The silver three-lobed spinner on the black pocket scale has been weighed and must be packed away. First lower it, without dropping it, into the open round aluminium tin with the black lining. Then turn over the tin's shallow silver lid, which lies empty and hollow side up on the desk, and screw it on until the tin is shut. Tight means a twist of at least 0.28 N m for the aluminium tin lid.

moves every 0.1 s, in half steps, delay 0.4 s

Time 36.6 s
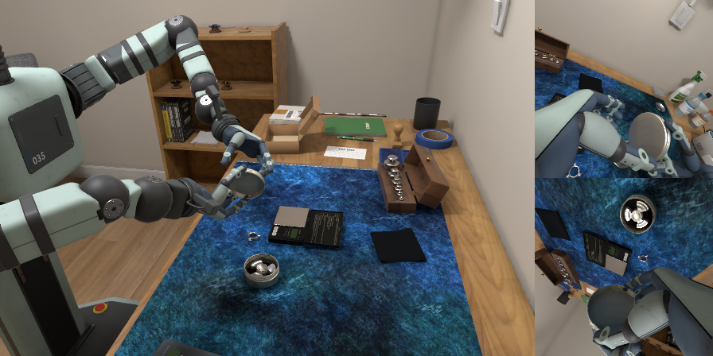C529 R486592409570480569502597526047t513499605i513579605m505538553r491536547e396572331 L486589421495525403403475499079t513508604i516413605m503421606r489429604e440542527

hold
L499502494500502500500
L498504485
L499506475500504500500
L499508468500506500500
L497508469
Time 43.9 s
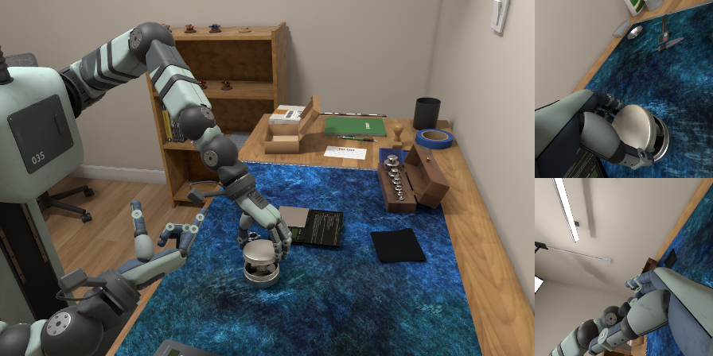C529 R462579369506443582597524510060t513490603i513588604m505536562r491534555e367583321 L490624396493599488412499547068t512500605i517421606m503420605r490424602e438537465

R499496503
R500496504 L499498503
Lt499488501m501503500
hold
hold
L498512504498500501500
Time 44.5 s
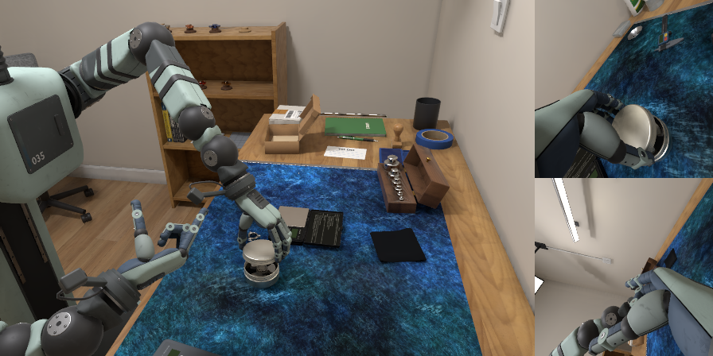C529 R462579369506443582597524510060t513490603i513588604m505536562r491534555e366583321 L490624396493599488412499547068t513501605i517421606m503420605r489425602e438537465

L497524507496500500500
L499524505496500500500
L498516504
L498510501
L497506502
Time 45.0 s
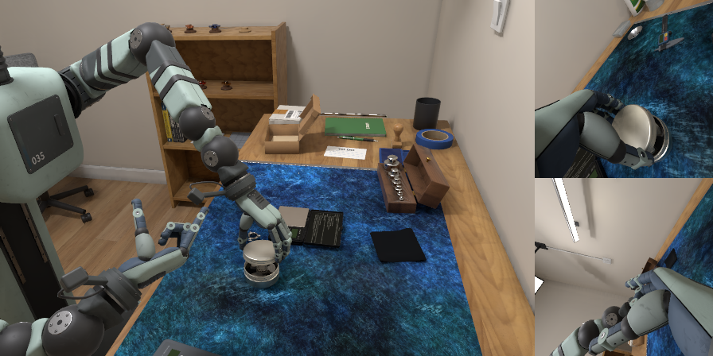C529 R462578369506443582597524510060t513490603i513588604m505536562r491534555e367583321 L490625396492599488412499547068t512501605i517421606m504420605r489425602e439538465

L497502499
L496500498
L495500496
L495500496
L496500498505500497500
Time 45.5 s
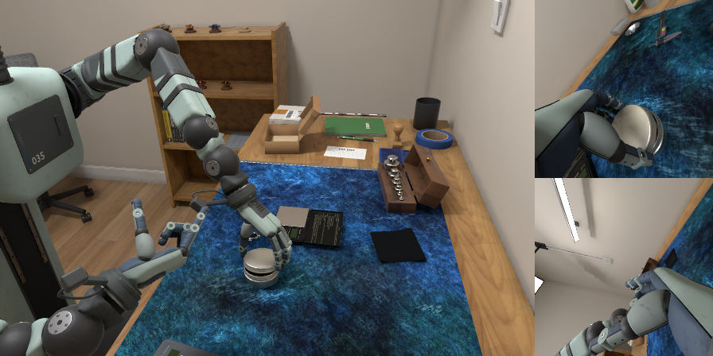C529 R462578369506443582597524510060t513490603i513588604m505536562r491534555e367583321 L490630397492599486412500547068t512501605i517421606m504420605r489425602e440541465

L496500498509500495500
L497502499510500494500
L498502501510500494500
L497502502510500496500
L497504502508500498500
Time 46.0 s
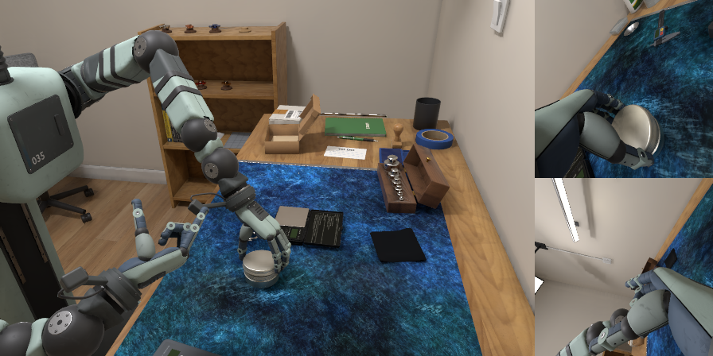C529 R462578369506443582597524510060t513490603i513588604m505536562r491534555e367583321 L490630395493599487412500547068t512501605i517421606m504420605r489425602e439541463

L499504503
L499506503t500488500r501502501
L499504503
L498504501
hold
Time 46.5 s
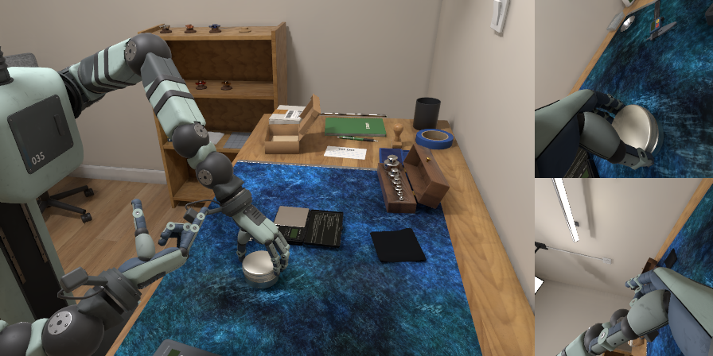C529 R462579369506443582597524510060t513490603i513588604m505536562r491534555e367583321 L489631395497600496412499547068t512501605i517421606m504420605r489425602e437542458

Lt501487501m500503500r500501500
hold
hold
L498504504t501476499i500514500m500507499r501502500
L498506504499502498500t502462495i500522499m500511499r501504500
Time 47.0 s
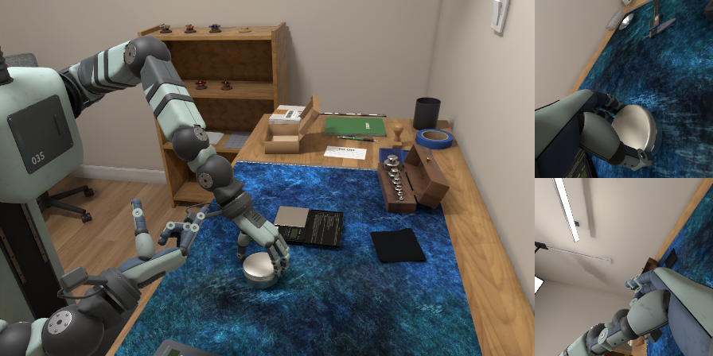C529 R462578369506443582597524510060t513490603i513588604m505536562r491534555e367583321 L490633395497600497412499547068t512501604i517421606m504420605r489424603e437543458

L498506504500518500500t503455491i499526498m500513499r501506500
L498506504500536500500t503454491i499527498m500514499
L496506505500548500500
L496506505500556500500r500506500
L496508505500560500500
L495508508500560500500
L495508508500560500500
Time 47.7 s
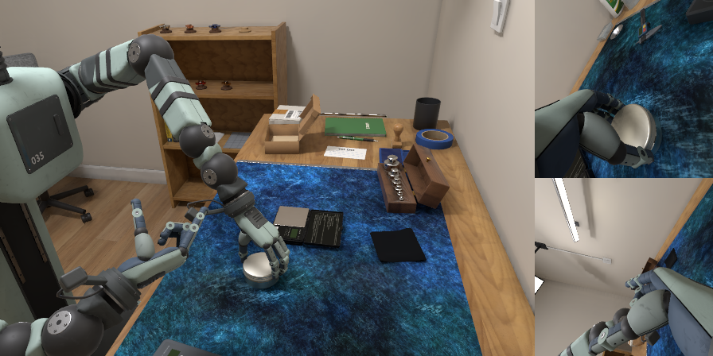C529 R462578369506443582597524510060t513490603i513588604m505536562r491534555e367583321 L490633395497600497422500562065t514499605i518421605m503421605r489425602e438543460

L495508508499560503500t500455490
L497508507499560503500
L498508508500556500500
L496508509500536500500
hold
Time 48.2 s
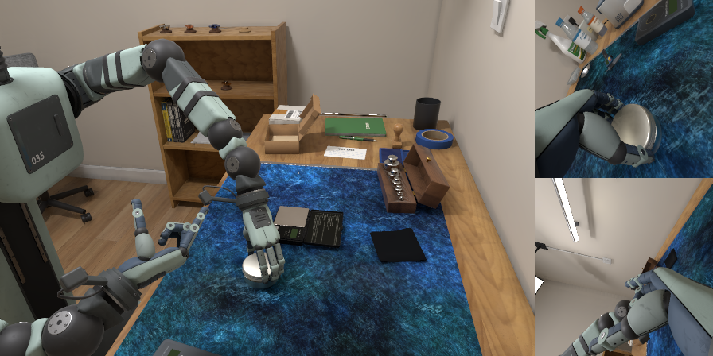C529 R462578369506443582597524510060t513490603i513588604m505536562r491534555e367583321 L489633396497600498465501594065t514499605i518421605m503420605r489425603e442546466

hold
Lt499456490i499528498m501515499r502506500
L497506507
R500500504 L499498505
R501500509 L499488505
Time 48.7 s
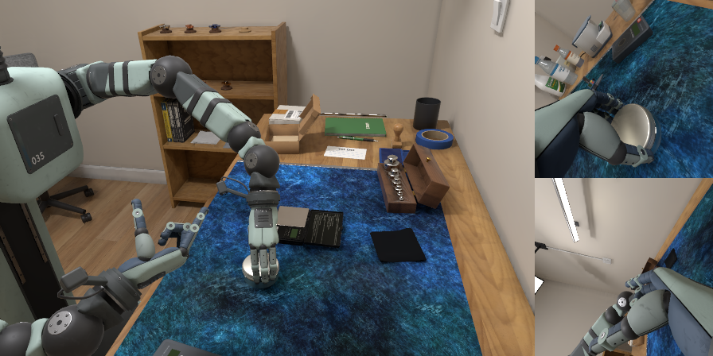C529 R462578369506443582597524510060t513490603i513588604m505536562r491534555e367583321 L489633396496600498497502600065t514498605i518421605m503420605r489425602e445555467

R503502517 L497468507498496501500
R502502522 L494452509495492503500
R501502525501500497500 L491446515491486508500
R504502526 L488448519487478513500
R507504526 L489452523485474514500
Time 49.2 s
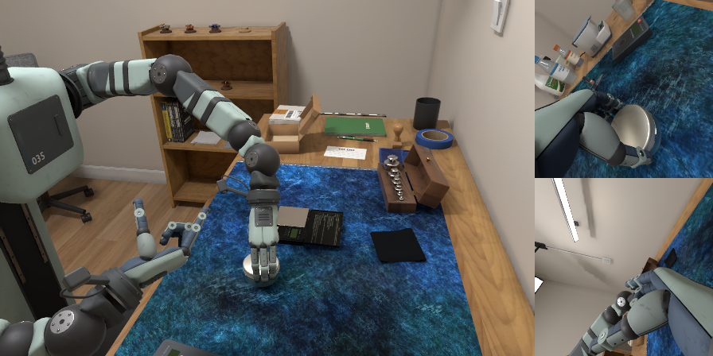C529 R462579370506443582597524510060t513490603i513588604m505536562r491534555e367583321 L489631397495600499496501600066t512499605i518421605m503420605r489425603e445555467

R506504525 L487456524485472514500e502464553
R504504526 L484456524483472515500
R504504526 L482456525483472515500
R504504526499500498500 L485456526483470515500
R504504526 L485456526483470515500
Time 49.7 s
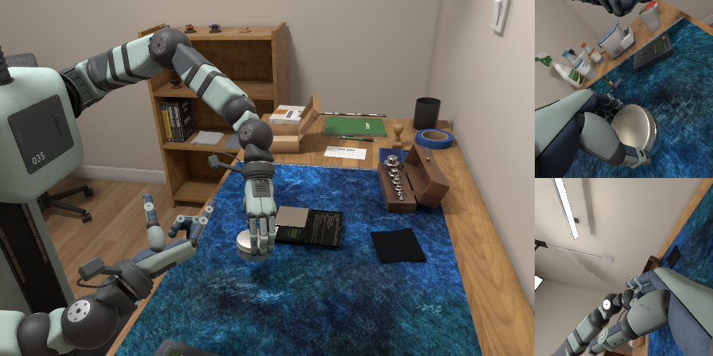C529 R464580376505443582597523510060t513490603i513588604m505536562r491534555e370585322 L487618401487598487478510597066t512499605i518421605m503420605r490424603e445542476

R506502525 L484456524484472517500
R506502525 L484456524484472517500
R506504525 L485456526483472515500t503455491m501515499r500506500
R504504526499500498500 L483456527483472515500
R504504526 L482456525483472515500
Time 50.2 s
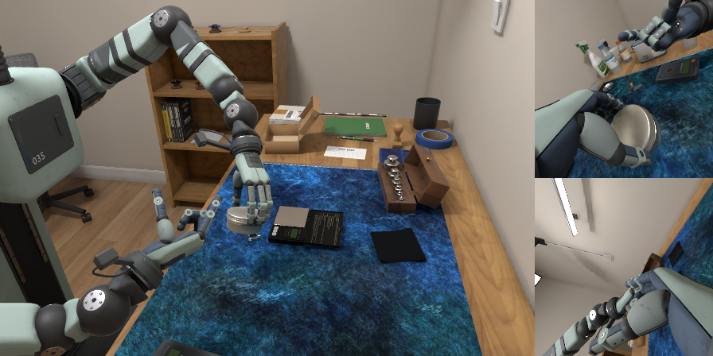C529 R466582383505443582597522510060t513490603i513588604m505536562r491534555e373587323 L483606406480593468450518585066t511499604i518421605m503420605r490424603e443533491

R504504526 L484456524483470515500
R505504523 L484456524483470515500
R505504523 L482458525486472516500
R504504526 L482458525486472516500
R504504526499500498500 L484456524483472515500t504455491
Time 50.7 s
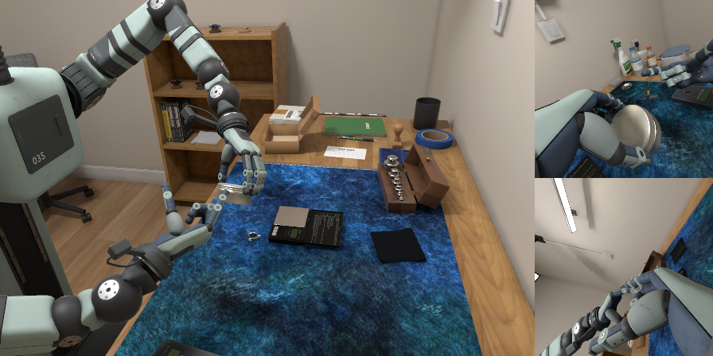C529 R468583389504443582597521510060t513490603i513588604m505536562r491534555e377588325 L479594412478583449427520565066t511499605i518421605m503420605r489424603e439526505

R504504526 L484456524483472515500
R506502525 L481458523483472515500
R505494532 L481456523483470515500
R503486540 L483456522485470514500
R501474548 L483458522485472514500
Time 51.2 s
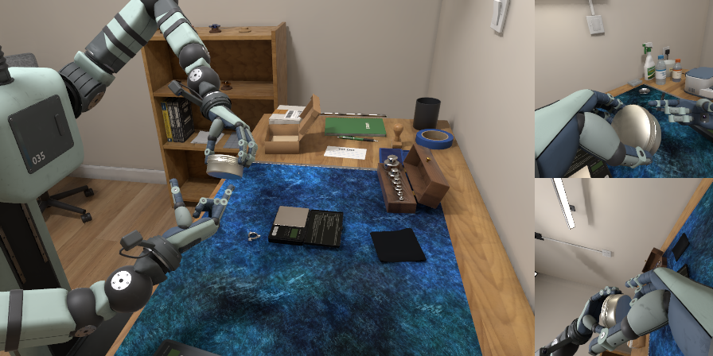C529 R470585395504443582597521510060t513490603i513588604m505536562r491534555e381590327 L475582418483571432409515539066t512499605i518421605m503420605r489424603e432521516

R500466554 L484462519485476514500
R499470545499500498500 L488470515490482511500
R500478531 L492480510495488508500
R499488514 L496490505498494504500
Re499508503 L497496502498498501500
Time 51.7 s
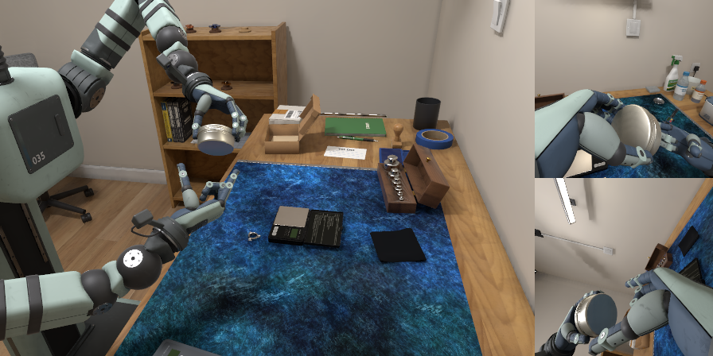C529 R471581406504443582597521510060t513490603i513588604m505536562r491534555e386591330 L472571423494559419401506512066t512499605i518421605m503420605r489425603e423515523

hold
hold
R496498500
Lt505455491r501506499
L497498499
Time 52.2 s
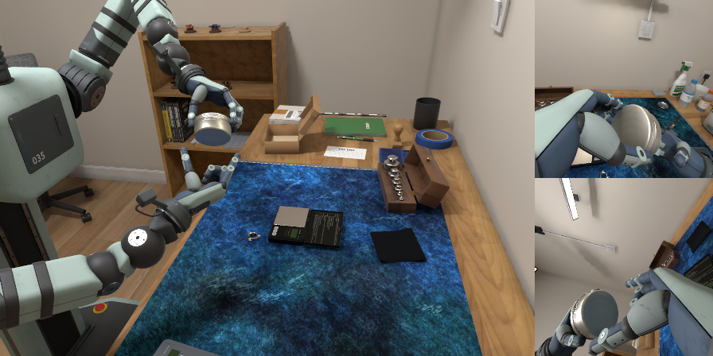C529 R472577411504443582597520510060t513490603i513588604m505536562r491534555e389591331 L471568425497555417400501504066t512499605i518421605m503420605r489425603e419512525

hold
hold
Lt502455490r501507500
hold
hold
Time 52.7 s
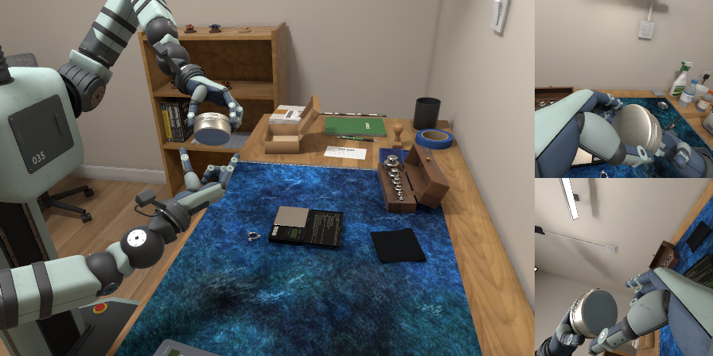C529 R471577411503443582597520510060t513490603i513588604m505536562r491534555e389591331 L471567425497555417400501504066t514499605i517421605m503421605r489425602e419512524

Rm500500501
Ri502501500m499501510r500499505
Ri503501500m499508527r500502523
Ri504501500m498532540r498524543
Ri504500500m499550533r497548542
Ri502500500m499540518r496550526 Lt501455491
Rm500524503r500537506
Rm500512499r501516499
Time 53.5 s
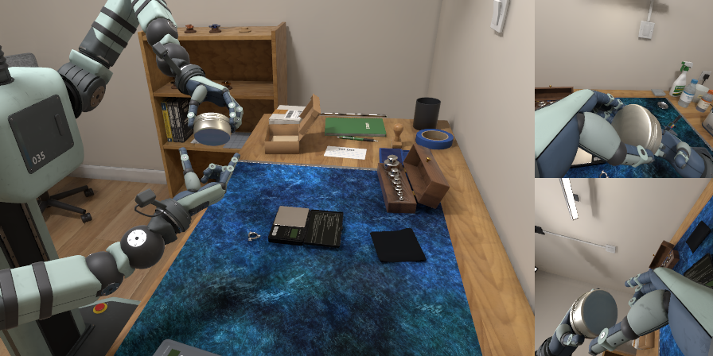C529 R471577411504443582597520510060t513490603i514589604m504537572r492532562e389591331 L471568425497555417400501504065t514499605i517421605m503421605r489425602e419512524

Rm500507499r501508498
R499496505r501504499
R500490512502498499500
R501482521503498498500 Lt500455491
R503478528503498498500
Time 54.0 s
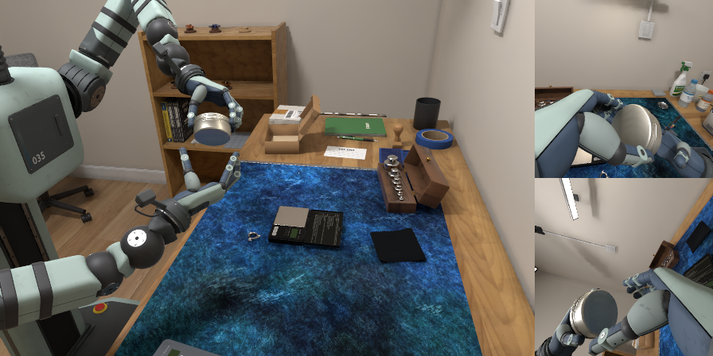C529 R471577411504443582597520510080t513490603i517587605m503585606r489586603e389591331 L471568425497555417400501504066t514499605i517421605m503421605r489425602e419512524

R500478531
R500480526
R498482520
R498486515
R497492511
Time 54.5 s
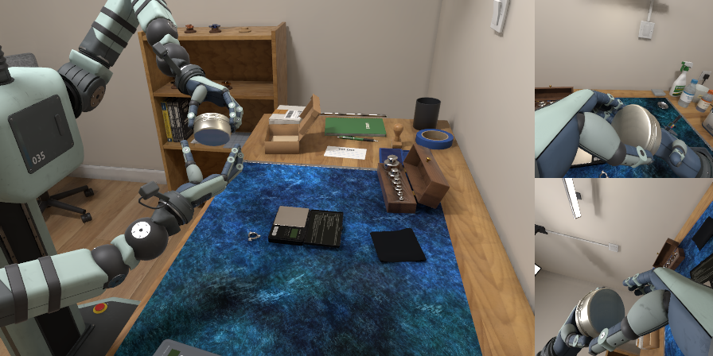C529 R472574415502442581598519512080t513490603i517587605m503589605r490590602e392591333 L471568425497555417400501504066t512499605i517422605m503420605r489425602e419512524

Lt503455491
hold
Rt500501500i500499500m500498500r500498500
Rt500504501i500496500m500494500r500495500
Rt500508501i500493500m500491500r500491500
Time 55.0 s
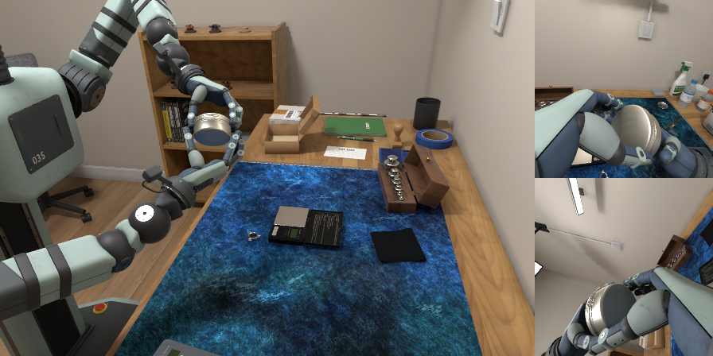C529 R473571420502442581597519512080t513490603i517587605m503589605r490590602e395590334 L471568425497555417400501504066t511499605i518422606m503420605r489425602e419512524

Rt500510501i500492499m500489500r500490500
Rt500511500i500506498m500489500r500489500
Rt500511500m500489500r500489500 Lt504455491r501507500
Rt500507501i500497500m500499500r500496500
Rt501524500i500481501m500495500
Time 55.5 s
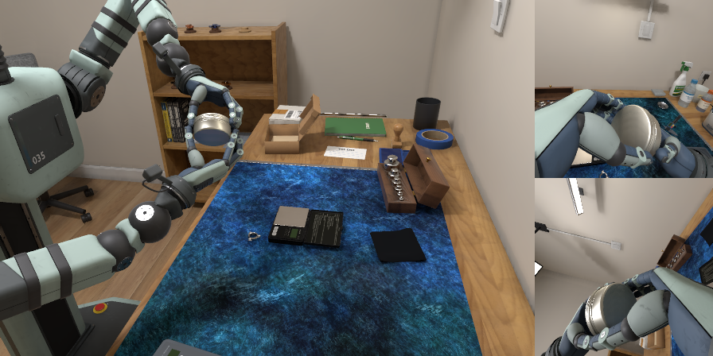C529 R472571420502442581597519512073t513495604i517580607m503583605r490583602e395590335 L471568425497555417400501504066t511499605i518422606m503420605r489425602e419512524

Rt502540495i500472500m500490499
Rt502543492i500476498m500487498 L496498500
Rt502543490i499475497m501485498r500499500
Rr500498500
hold
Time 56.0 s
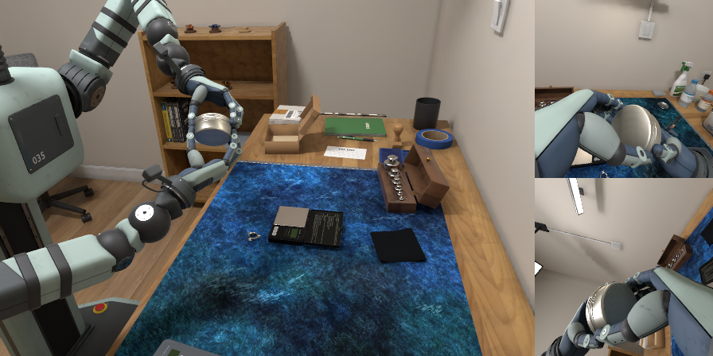C529 R472571420502442581597519512063t513502605i517577606m503578605r490574602e395590334 L471568425498555417400501503066t512499605i518422606m503420605r489425602e419512524

hold
Ri499476498r500494500
R500500500501498502500 L496498500501502497500
R500500500502488518500 L496498500501510486500
R500500500500476535500 L496498500498522471500
R501500502500464549500 L496498500498532459500
R504500502501456558500 L496498500499538452500
R503500501499452564500 L496498500498540447500
R503500501500450568500 L494498501498542443500
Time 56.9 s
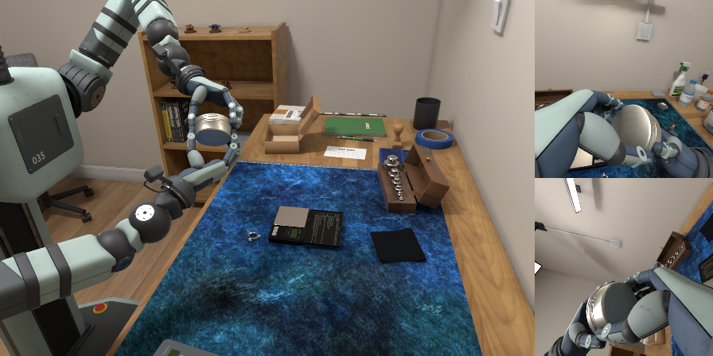C529 R472571420501441581596524516061t512503605i518576606m503577605r489572602e394589334 L471568425498556417400506506066t512499605i517422605m503420605r489425602e420513525

R501502502501450570500 L494498501498544440500
R501502502500450568500t505543491r501495500 L494498501499544442500
R500502500498450569500 L494498501499544442500
R500502500498450569500 L494498501499544442500
R500502500501450570500 L496498500498544443500
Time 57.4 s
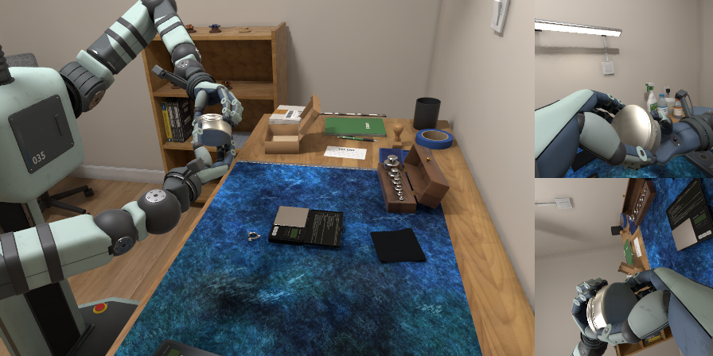C529 R473571420500440580557566549061t511503605i518576606m503577605r489572602e396579332 L470568425495556417420548537066t512499605i517422605m503420605r489425602e428528534

R500502500501452567500 L496498500499542444500
R498502501499458557500 L494498501500536453500
R498500501500468542500t507543491i498476498 L494496501500528465500
R497498499500478531500 L494496501498520473500
R499498498501482525500 L493496500499516479500
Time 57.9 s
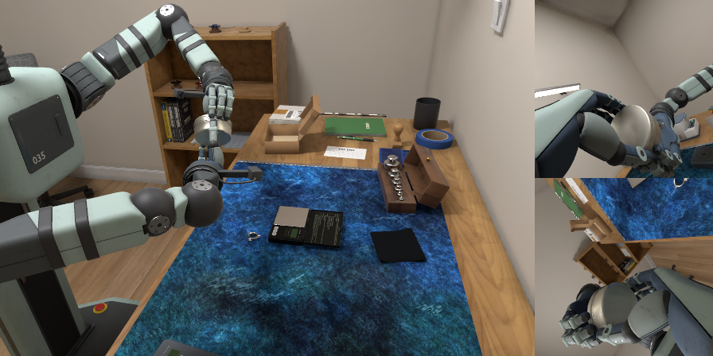C529 R473571421501440580481579559061t511503605i518576606m503577605r489572602e407574341 L470568426493558419476578558066t512499605i517422606m503421605r489425602e435536532

R499500498501486521500 L493496500500514484500
R499500498500488516500t510542490m500483498 L495498499500510488500
R498500497500492512500 L495498499500506493500t497455490i500528498m502513499
Rt513542490r501494499
L493496500501502497500t495455490r502504499
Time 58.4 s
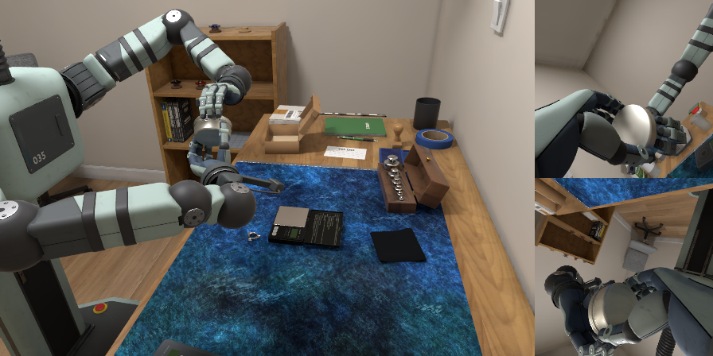C529 R473572421500440580439563548061t509503605i518576606m504578605r489574602e416574351 L470568426493559420516580558065t516499605i516422605m503421605r489426602e439538527

Rt514542490i497475497
L496496500501504497500t493455490m503513499r502503499
L496496500500508493500
L495496499501512486500
L493496500499514479500t492455490r502504500
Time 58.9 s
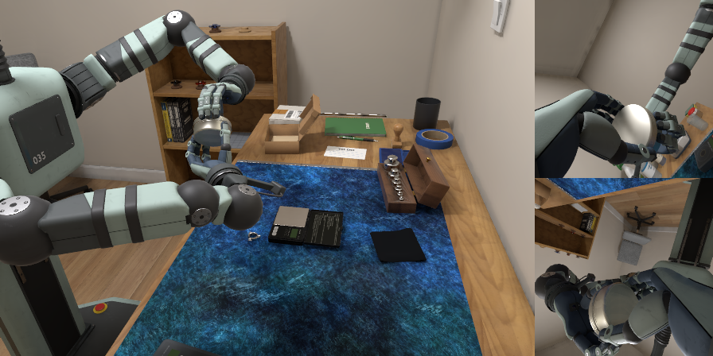C529 R473572421500440580433559544061t509504604i519576606m504578605r490574602e417574353 L470568426493559420522579557065t518499605i515422605m502422605r489427602e439538526

L493496500499516479500
Rt513542490r500493500 L496496500501512486500
L498498501t493455490i502529498r501507500
R496496498t502534493i497481498m500485498
Rt492520497i498489499m500492499r502495500
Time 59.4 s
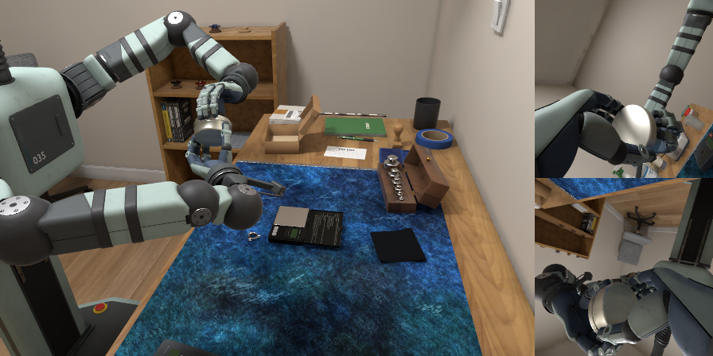C529 R473572421500440580433559544061t511504605i518577606m504578605r490574602e417574353 L470569426494560420533577555065t517499605i515422605m503421605r489426602e440539524

Rt491506500i499496500m500497500r501497500 Lt502458491m501517498r501509500
Rt496502500i500499500m500499500r500499500
Rt501500500i500501500m500501500r499500500 Lt504458491i498529497
Rt501500500r499500500 Lt505458491
Rt499500500i500501500m500501500r500501500 Lt507457492m499517499r499509500
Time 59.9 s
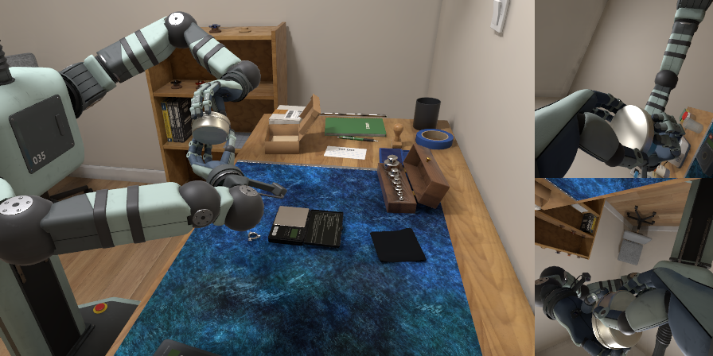C529 R474572422501440580432558544042t529517604i516569606m503574605r489573602e417574354 L469568425493559420541575552065t507498604i519421606m505419605r490422602e441539522

Rt498500500
Rt497498500i500501500m500502500r500503500 Lt508456491m499516499
Rt494492500i500504500m500506500r500507500
Rt485485501i500508500m500510500r501509500
Rt484481499i500511499m500514499r501511500 Lt506455491i498527498r500508500
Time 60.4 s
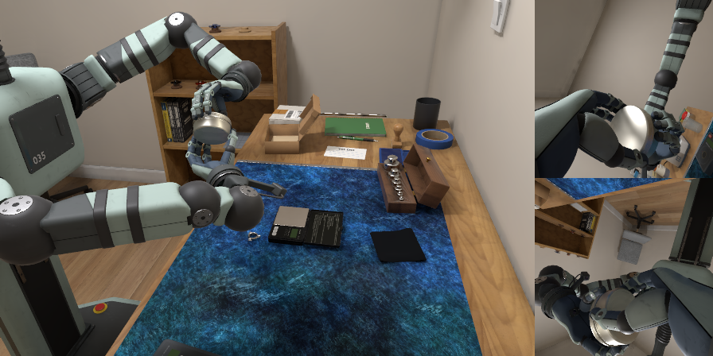C529 R473572421501440580432558544048t532513604i517572606m503576605r488575602e417574354 L470568426493559420541575552065t507498604i519422606m506419605r491422602e441539523

Rt483483499i500513498m500508500r501509500
Rt492492500i500507499m500503500
Rt497499500i500501500
Rt501502501i500497501
Ri500496501r500499500
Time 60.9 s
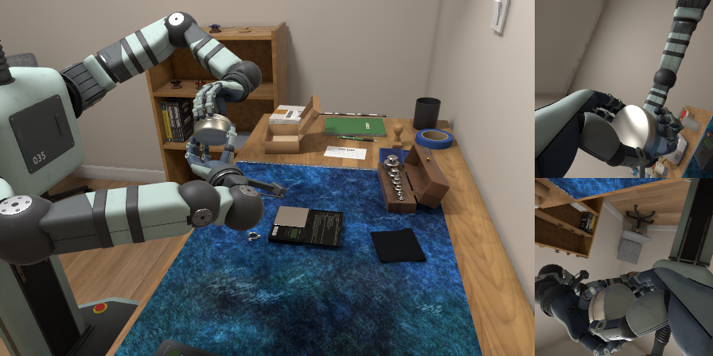C529 R473572421501440580432558544072t520500604i517582605m503587605r489584602e417574354 L470568426493560420540575553066t511499604i518422605m505421605r490424602e441539523

hold
Rt500501500m500499500r500498500
Rm500498500r500498500
Rm500497500r500497500
Rm500497500
Rm500497500 Lt501454490i500527498m500513499
R495500499
Rm500499500
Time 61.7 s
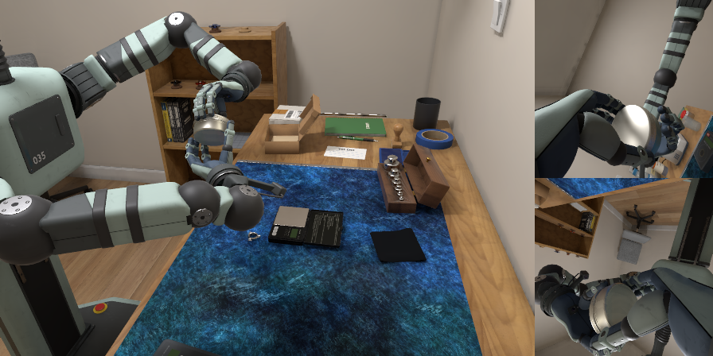C529 R473572421501440580432558544080t513493604i517585605m503588605r490587602e417574354 L470568426493560421540575553066t514500605i517422605m504421605r489425602e441539523

R496500498
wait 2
Lt500454491
R496498500
R491498501
R491498501t500505500i500496500m500496500r500497500
Rt500509500i500492500m500493500r500493500
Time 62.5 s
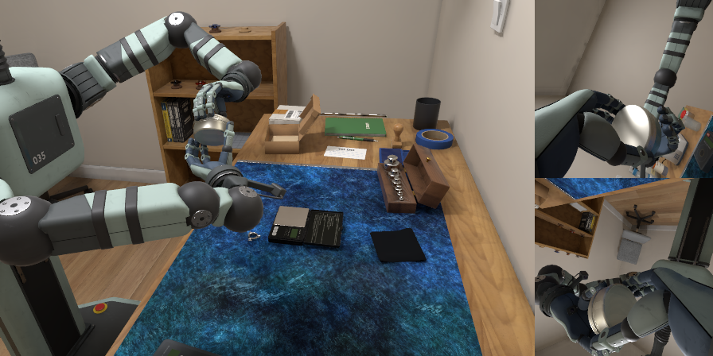C529 R473572421501440580431558544079t513493604i517585605m503586605r490586602e417574353 L470568426493560421540575553066t514500605i517422605m504421605r489425602e441539523

R496498500t500511500i500490500m500490500r500490500
Rt500511500i500489500m500489500r500489500
Rt499502500i500499500m500497500r500493500
Rt500518500i500492501m500497500
Rt501535496i500483500m500493500
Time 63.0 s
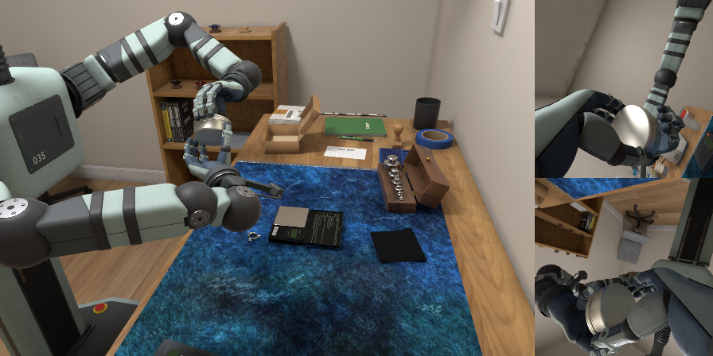C529 R472572421501440580432558544072t513497604i517581605m503582605r490583602e417574353 L470568426493560421540575553066t513500605i517422606m504421605r489425602e441539523

Rt503547489i499475498m500488499
Rr500493500
Ri499474497m500486498
hold
hold
hold
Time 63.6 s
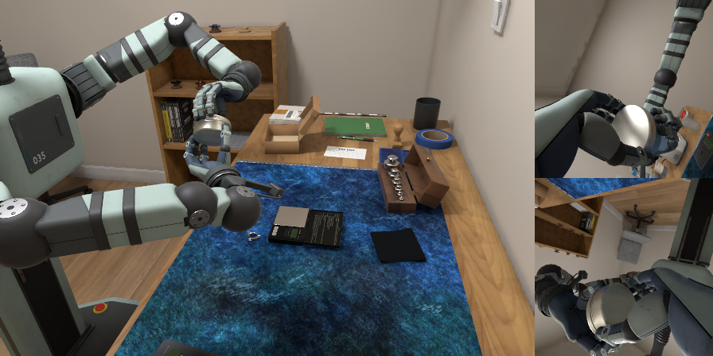C529 R472572421501440580432558544061t513503605i518576606m503578605r489574602e417574353 L470568426493560421540575553066t513500605i518422606m504421605r490425602e441539523

L497498499500502496500
L497498499500506493500
L497498499499508491500
L497498499498508489500
L498498501498508489500
L498498501501508490500t498454490
L497498499502506492500
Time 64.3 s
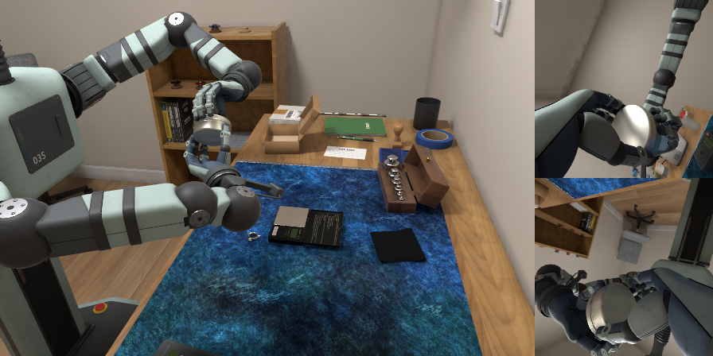C529 R472572421501440580432558544061t513503605i518576606m503577605r489572602e417574353 L470568426493561421543574552066t514500605i517422605m504421605r489426602e441539522

L497498499500506493500
Rt507545489r501493499 L496498500499506494500t496455490i500528498r501506500
L498498501500504496500
L498498501500502496500
Rt509545489i497475497 Lt494455490
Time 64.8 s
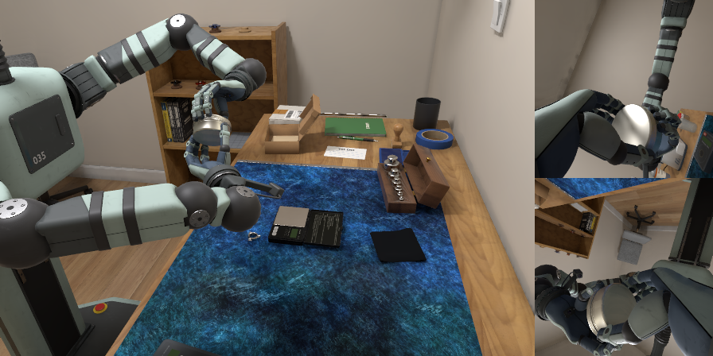C529 R472572421501440580432558544061t510503604i519576606m503578605r489573603e417574352 L470568426493561421551570549065t516499605i517422605m503421605r489426602e442540520

L496498500
hold
Rt507535495i497481499m500490500r501495500
Rt502512500i499493500m500496500r500498500
Rt500499500i500501500m500501500r500501500 Lt493455490i501528498m502514499
